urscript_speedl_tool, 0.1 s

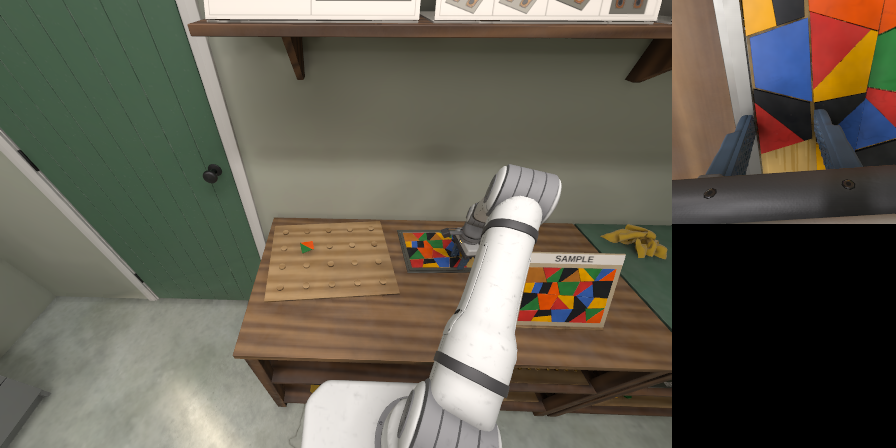R 456 768 596, 0 100 0, -5 0 100, 51. Base. Camera 1568, 0 70 72, 100 0 0

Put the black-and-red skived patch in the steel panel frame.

speedl(in_tool([0.029, 0.002, -0.017, 0.02, -0.01, 0.08]), a=5)
rq_move(112)
set_base([0.000, 0.000, 0.00])
